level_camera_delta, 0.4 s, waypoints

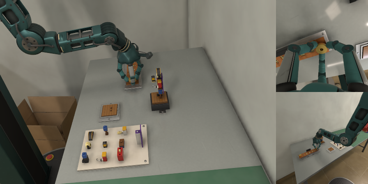R -99 581 910, 0 100 -1, -77 -1 -63, 27, tips 0 -23 152, 18 11 152, -19 11 153. Base. Camera 622, -7 58 81, 99 12 0

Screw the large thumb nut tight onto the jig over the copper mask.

R500500500501400500506t500498499i503502499m497502499 B500500500
